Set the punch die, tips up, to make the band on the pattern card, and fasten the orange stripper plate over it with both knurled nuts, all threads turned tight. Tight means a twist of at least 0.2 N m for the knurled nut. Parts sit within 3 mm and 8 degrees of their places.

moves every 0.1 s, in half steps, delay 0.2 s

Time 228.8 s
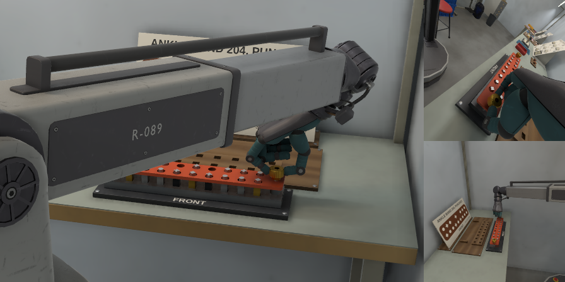C524 R533641524500600500401500514005t517529604i518565605m507533578r492529571l483530562e545588506

R502500499502610500500m500499496r500499496l500500498
R502500499502610500500
R500500498502608500500m500500497r500500497l500501499
R500500498502610499500
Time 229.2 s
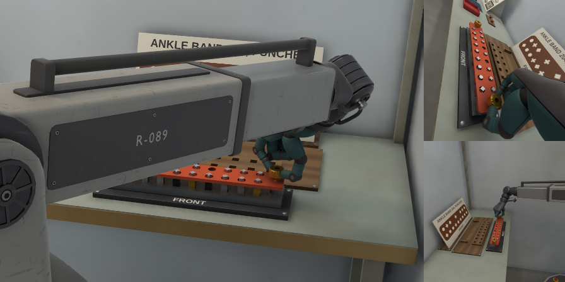C524 R533641523500600499441500581004t517529604i518565605m507532573r492528567l483530558e538588487

R500500498500610498500
R499500498500606498500t502511495m500501498r500501498
R499500498502602499500
R498500500501600496500
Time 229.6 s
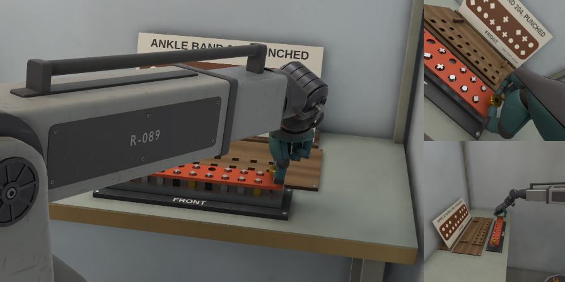C524 R533641523499600499519501598004t517530604i518565605m507532571r492528565l483531557e520587475

R498500500501598496500
R498500500500600498500
R500500502499604498500
R500500502499608498500
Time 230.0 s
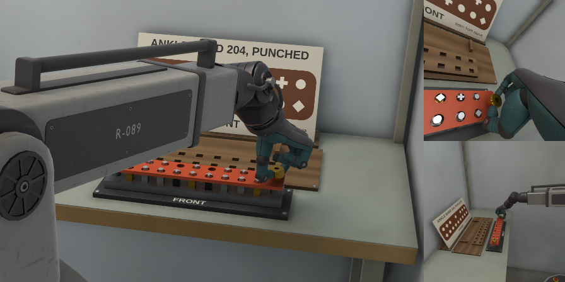C524 R533641522499600501581500559004t517530604i518565605m507533570r492529565l483531557e503587479

R500500502499610498500
R501500502497610497500
R501500502496610499500
R501500502498610500500
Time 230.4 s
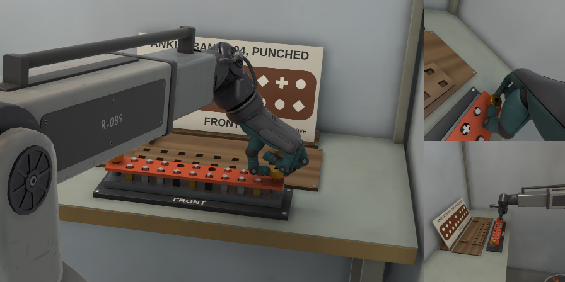C524 R532641522499600502598501483004t517530604i518565605m507533570r492529565l483531557e495588497

R501500502498608500500
R501500502496604501500
R503500503498590501500
R503500503498564501500
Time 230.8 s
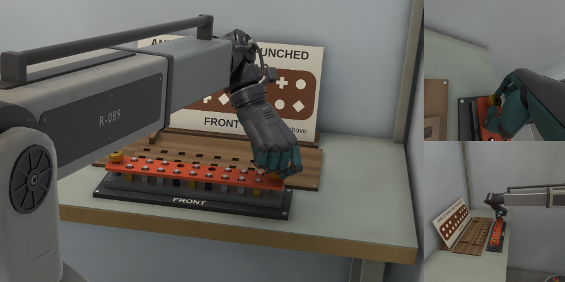C524 R532641523501600502555501416004t517530604i518565605m507533570r492529565l483531557e501588517

R504500501498532501500
R502500500498510501500
hold
hold
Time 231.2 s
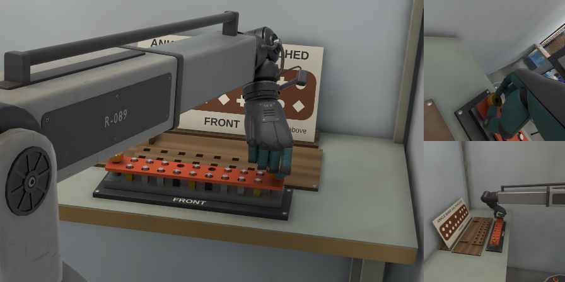C524 R532641523501600501519501402004t517530604i518565605m507533570r492529565l483531557e512588526

R504500501500496502500t501507497i501493497
R504500501500490500500t500501500i500499500r500500499
R502500499500476500500t500499500i500501500r500499500
R502500499500460500500r499500500
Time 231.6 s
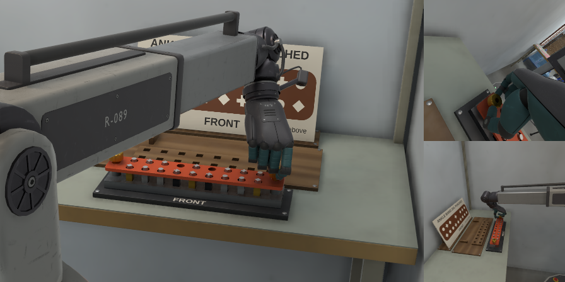C524 R532641523500600501521501402004t517530604i518565605m507533570r492529565l483531557e512588526

R502500499500440500500t500498500r500501500
R502500499500422500500i500501500r500501500
R502500499500408500500t499495500i499504500
R502500499500398498500t499494500i499506500m500501507r500500504l499501504
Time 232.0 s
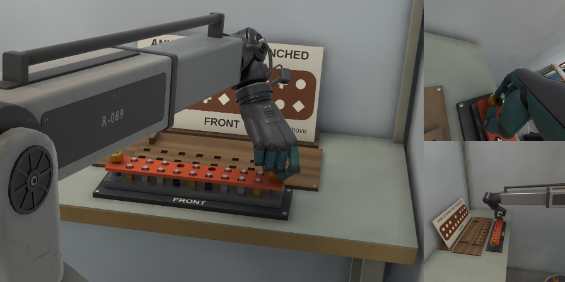C524 R532641523500600501554501416007t517528604i518567605m507533570r492529565l483531557e506588522

R500498498500392498500t500496500m500502509r499501507l499500508
R500498498500392498500m500502509l500499508
R503500497502392499500m499502508r499502507l500501508
R502500499502390500500m499502507r500500504l500501506
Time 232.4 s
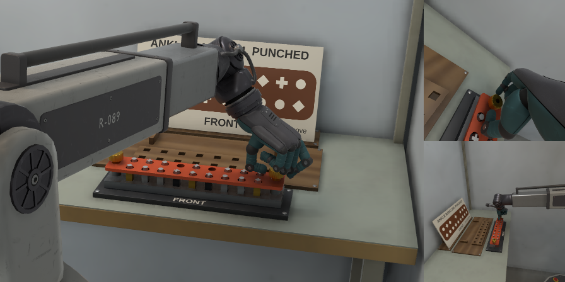C524 R532641523500600500597500476016t516522604i517573605m507534577r492530571l482531563e496588505

R502500499502394500500m500501506r500501503
R504498499504394501500m500501503r500501502
R504498501504396501500m500501502l500501502
R506498501504402501500
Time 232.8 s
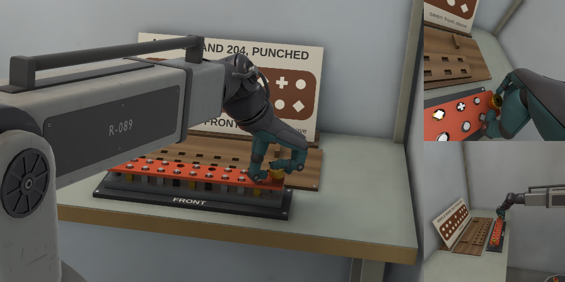C524 R532641523500600499584501554017t517522604i517573605m506536585r492531577l482532569e498588485

R506498501504400501500
R505498503504398501500m500500501
R503500503501396502500
R501500504501396502500
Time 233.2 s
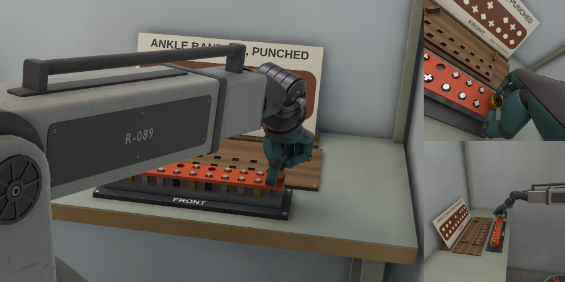C524 R533641523501600500523500597017t517522604i517573605m506536586r492532578l482532570e513587475

R501498504501392504500
R501498502501392504500
R501500502499392504500
R501500502500392502500
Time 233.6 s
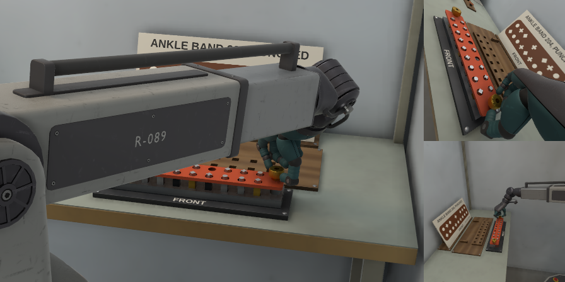C524 R533641523501600500448500585017t517522604i517573605m506536587r492532578l482532570e531588481

R500498502500392502500
R500498502498392501500
R500498502498404501500
R500498502497420503500
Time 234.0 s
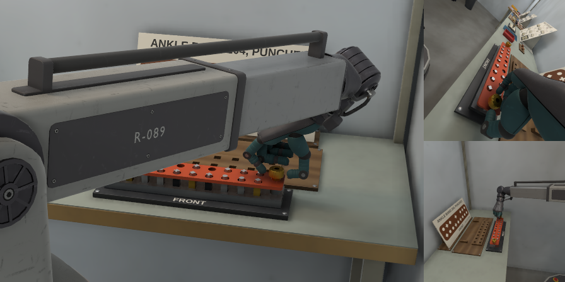C524 R533641524501600502402501521017t517522604i517573605m506536587r492532578l482532570e544588498

R500498502498448501500
hold
R500500500498496501500
hold
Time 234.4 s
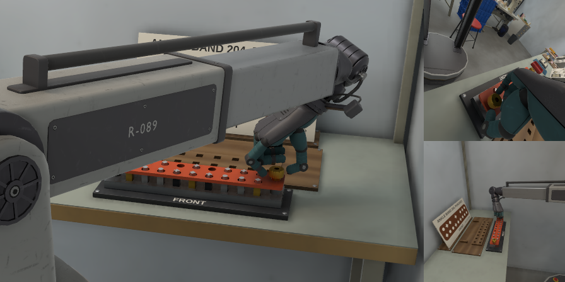C524 R532641524500600501404501472017t517522604i517573605m506536587r492532578l482532570e543588514

Rt500501500i500499500
Rt501504500i501496500
Rt501505500i501495500
Ri500495500
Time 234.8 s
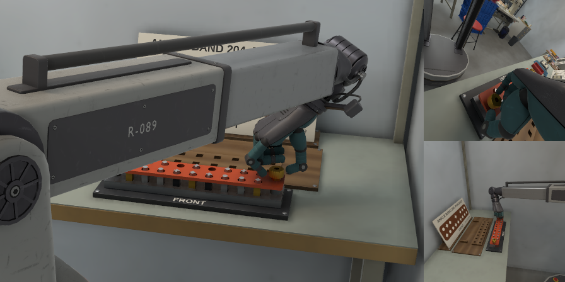C524 R532641524500600501404500471017t517523604i517573605m506536587r492532578l482532570e543589515

Ri500495499
Rt500502499i501495499
Rt500502500i501498500
Rt500503500i500501500
Rt500501499i500497498r500499499
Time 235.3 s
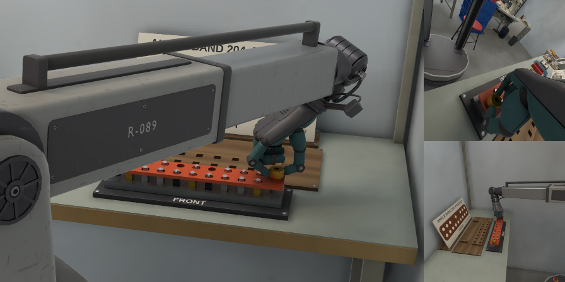C524 R532641524500600500404500471008t518528604i518566605m506536587r492532578l482532570e543589515

Rt500505497i501492496m500499496r500499496l501499497
Rt500509496i502487494m500498496
R500500498500512500500m500498496r500499496l502499496
R502500499500530500500t501511495i502488494m500498496r500499496l502500496
R502500499500550500500m500498496r500499496l502500496
R502500500500568500500m500499496r500499496l501499496
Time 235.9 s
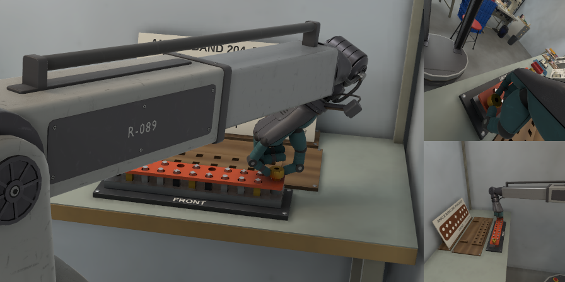C524 R532641524500600501403500475006t517529604i518565604m506534583r492531575l482531567e543589514

R502500499500584500500m500499496r500499496l501499496
R502500499500598500500m500499496r500499496l500499496
R502500499501606502500t502511495m500499496r500499496
R502500499502610500500m500499496r500499496l500500498
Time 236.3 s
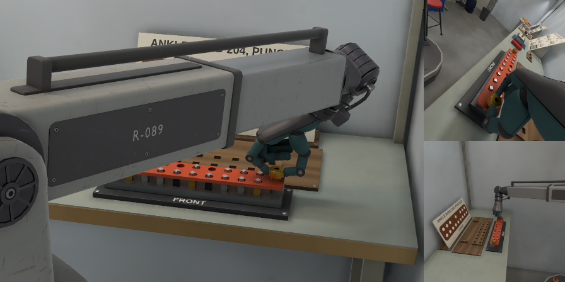C524 R533641524501600500403501523004t517529604i518565604m507533578r492529571l484530561e544588502

R501500496502612500500m500500496r500500496
R501500496502610500500
R499500498502608499500m500501498r500500497l500501499
R499500498502610499500
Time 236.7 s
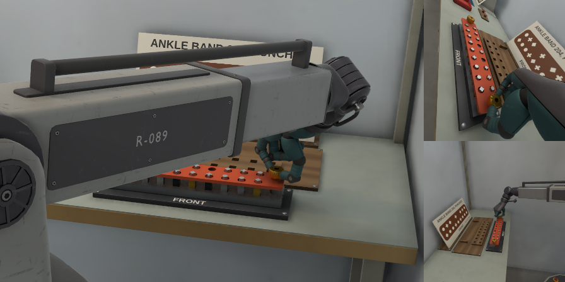C524 R533641523500600499450500587004t517529604i518565605m507532573r492528566l483530558e534588483

R499500498502606499500
R498500500500602498500
R498500500500598498500
R498500500500598498500
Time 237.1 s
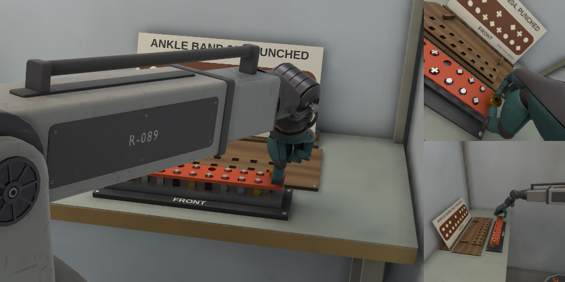C524 R533641523499600500528500596004t517530604i518565605m507532571r492528564l483531556e515588475

R498500501499602496500
R498500501499604496500
R500500502499608498500
R500500502499610498500
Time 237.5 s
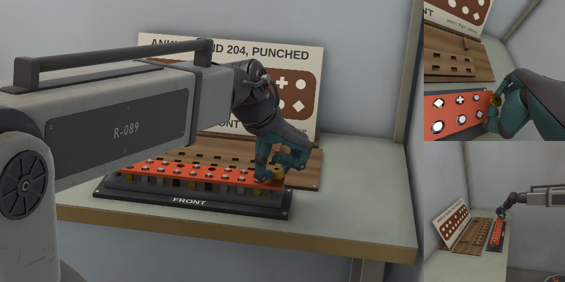C524 R533641522499600501586501551004t517530604i518565605m507533571r492528564l483531556e500587483

R500500502499610498500
R501500504498610500500
R501500504496608499500
R501500504496608499500
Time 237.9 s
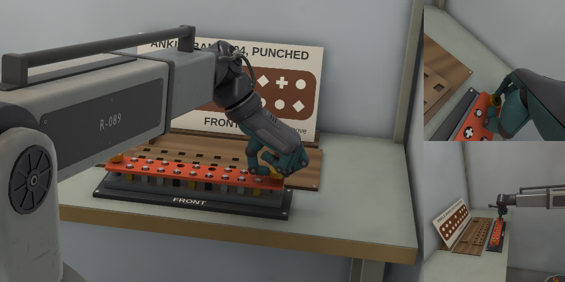C524 R532641522500600502596501472004t517530604i518565605m507533571r492528564l483531556e495588502

R501500502498604501500
R503500503498588501500
R503500503498564501500
R504500501498534501500
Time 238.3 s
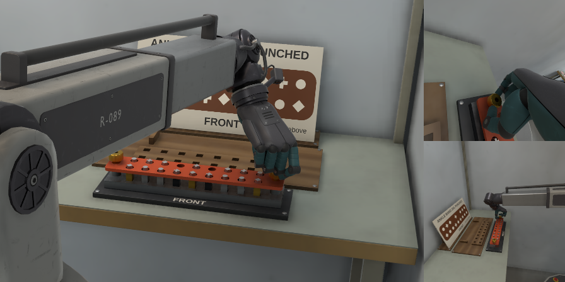C524 R531641523501600502547501412004t517530604i518565605m507533571r492528564l483531556e505588521

hold
hold
R504500501500496500500t503509496i502490496m500500499
R504500501500490500500t501504498i501496498
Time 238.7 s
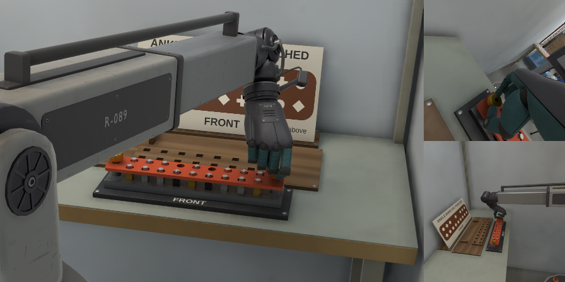C524 R532641523501600501519501402004t517530604i518565605m507533571r492528564l483531556e512589526

R504500499500476500500t500499500i500500499m500500501r500501500
R504500499498460500500i500501500m500500501r500499500
R502500499498440500500t500499500r500499500
R502500499500422500500t500499500i500501500r500500499
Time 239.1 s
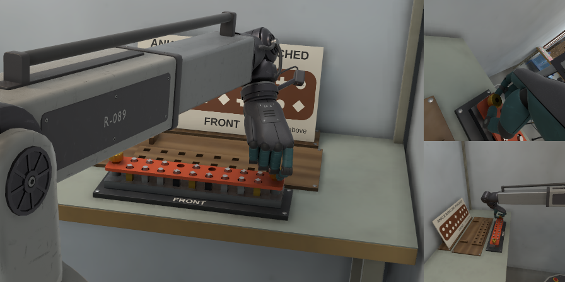C524 R532641523501600501527501404005t517529604i518566605m507533570r492529564l483531556e510589525

R503500497500408500500t500497500i500502500
R502498499500398500500t499493500i499506500m500500503r500501502l500500502
R500498498502394500500t499493500i499505500m500502508r499501506l500500505
R500500498502392499500t500497500m500502509r499501505l500501510
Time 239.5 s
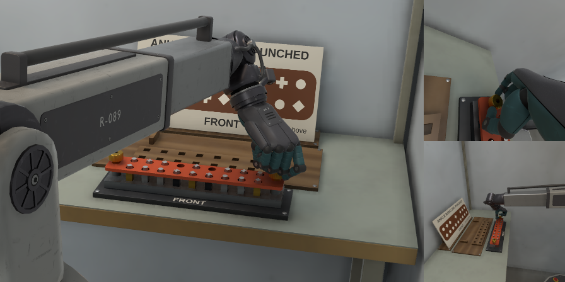C524 R532641523500600500574500433008t517527604i518568605m507533571r492528564l483531556e500589515

R502500499502392499500m500503509r499502509l500500506
R502500499502392499500t500501500m500502507l500500506
R504498499502394500500m500501503l500500505
R504498499502394500500m500501503r500501503
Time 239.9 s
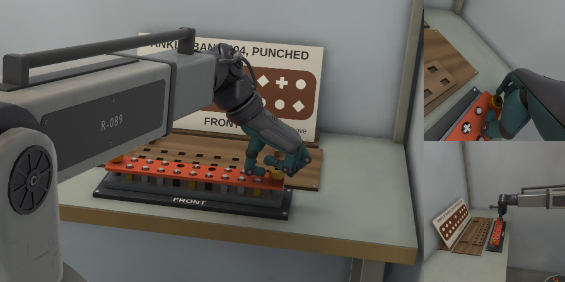C524 R532641523500600500600500507017t517522604i517573605m507535581r492530572l482531564e495588494

R504498501504398501500
R504500501504400501500l500501502
R506500501504400501500m500500502
R505498503503398503500l500501502
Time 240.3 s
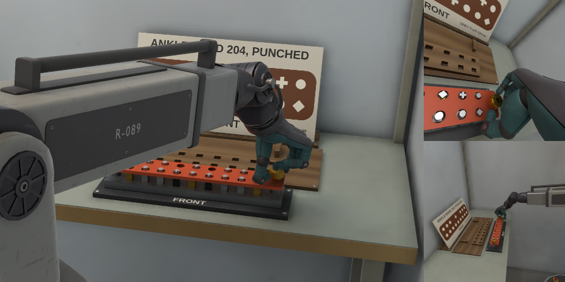C524 R532641523500600499565501576017t517523605i517573605m507536585r491531578l482531568e504588478

R503498503503396503500
R501498504501394502500
R501498504501392502500
R501500504501392504500
